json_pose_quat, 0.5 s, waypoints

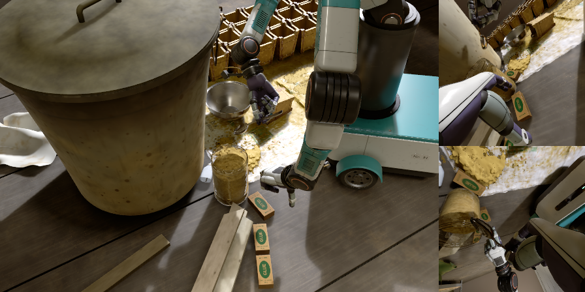R 321 201 264, -11 98 -16, -61 -20 -77, 0, tips 15 41 121, 24 53 121, 6 56 123, -8 29 64, -17 31 56. L 240 346 118, 0 0 -100, -76 65 0, 93, tips 15 10 122, 24 -103 119, 7 -105 122, -9 -31 78, -18 -32 70. Camera 183 1193 1204, 18 -67 -72, -98 -22 -4
{"right": {"position": [0.321, 0.201, 0.264], "rotation": [0.598, -0.732, 0.210, 0.250], "gripper": 0.000, "thumb": [0.015, 0.041, 0.121], "index": [0.024, 0.053, 0.121], "middle": [0.006, 0.056, 0.123], "ring": [-0.008, 0.029, 0.064], "little": [-0.017, 0.031, 0.056]}, "left": {"position": [0.240, 0.346, 0.118], "rotation": [0.001, -0.421, 0.907, -0.001], "gripper": 0.093, "thumb": [0.015, 0.010, 0.122], "index": [0.024, -0.103, 0.119], "middle": [0.007, -0.105, 0.122], "ring": [-0.009, -0.031, 0.078], "little": [-0.018, -0.032, 0.070]}}

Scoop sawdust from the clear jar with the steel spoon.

{"right": {"position": [0.323, 0.148, 0.193], "rotation": [0.531, -0.822, 0.170, 0.114], "thumb": [0.017, 0.051, 0.116], "index": [0.023, 0.048, 0.119], "middle": [0.006, 0.051, 0.121], "ring": [-0.008, 0.029, 0.063], "little": [-0.016, 0.031, 0.057]}, "left": {"rotation": [0.001, -0.422, 0.907, -0.001], "index": [0.024, -0.104, 0.119], "middle": [0.007, -0.105, 0.123], "ring": [-0.009, -0.031, 0.077]}}
